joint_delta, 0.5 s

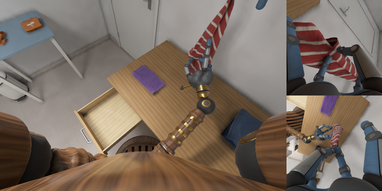R joints 61 117 -72 97 120 -103 111, 622 -319 1387, -1 0 -100, 38 -92 0, 0, tips 0 -2 177, 115 0 177, 10 7 182, -116 0 177. L joints 73 -29 -123 92 -101 -46 -22, 597 -309 1058, 100 -3 3, 3 100 0, 30, tips 0 25 179, 145 0 159, 0 -24 179, -146 0 158. Torso joints 368. Base. Head 0 63. Camera 98 -5 1592, 45 0 -89, 0 -100 0

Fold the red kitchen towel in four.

R500500500500500500501500t500532472i501500500m491441448 L500500500500500500500499t500500500i502500498m500499500r500500500 B500500500 E501500
